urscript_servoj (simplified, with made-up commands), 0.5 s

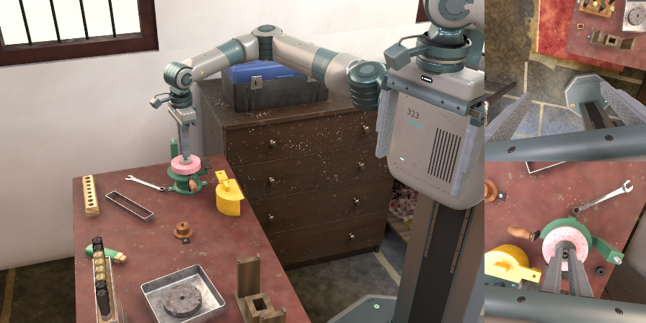R joints 69 94 -74 100 -89 85 -163, 413 -671 138, 0 0 -100, -20 -98 0, 11. L joints 149 33 -117 93 -42 98 -129, 501 202 546, 0 0 -100, 0 -100 0, 128. Torso joints 662. Base. Camera 1123 571 972, -51 -68 -52, -79 61 -1
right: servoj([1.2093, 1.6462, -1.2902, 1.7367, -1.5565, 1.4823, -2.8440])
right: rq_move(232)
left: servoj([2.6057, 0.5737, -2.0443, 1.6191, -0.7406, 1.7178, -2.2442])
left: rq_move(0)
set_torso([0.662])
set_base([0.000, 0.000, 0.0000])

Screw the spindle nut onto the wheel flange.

right: servoj([1.1973, 1.6447, -1.3017, 1.7375, -1.5601, 1.4593, -2.8417])
right: rq_move(255)
set_base([0.000, 0.000, 0.0003])
